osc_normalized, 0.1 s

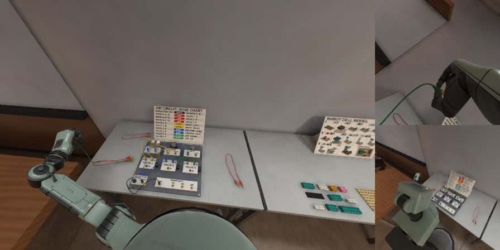R 548 611 340, 74 -2 -67, 65 29 70, 0, tips 21 42 128, 24 68 131, 8 55 75, -14 52 67. Base. Head 3 44. Camera 112 5 889, 72 4 -70, 5 -100 0

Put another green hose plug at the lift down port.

[-0.014, -0.073, 0.137, 0.058, -0.122, 0.035, 1.00, 0.000, 0.000, 0.000, 0.000, 0.000, 0.000, 0.000, 0.000, 0.000, 0.000, 0.000, 0.000, 0.000, 0.000, 0.000, 0.000, 0.000]
